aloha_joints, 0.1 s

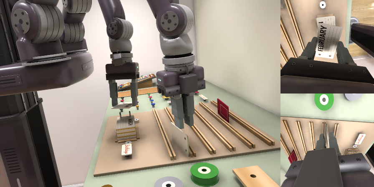R joints 28 33 26 98 5 23 44, 394 -362 99, 1 3 -100, -97 -22 -2, 14. L joints -56 52 -11 116 22 20 109, 260 -163 109, -8 -11 -99, -95 31 4, 55. Torso joints 752. Base. Camera 275 -832 292, 5 97 -23, 99 -9 -12
[-0.985, 0.907, -0.183, 2.033, 0.376, 0.353, 1.896, 0.59, 0.495, 0.574, 0.461, 1.717, 0.082, 0.395, 0.776, 0.15, 0.752, 0.000, 0.000, 0.000]

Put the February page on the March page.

[-1.041, 0.942, -0.193, 1.975, 0.154, 0.393, 2.311, 0.54, 0.494, 0.588, 0.455, 1.703, 0.005, 0.389, 0.899, 0.15, 0.752, 0.000, 0.000, 0.000]
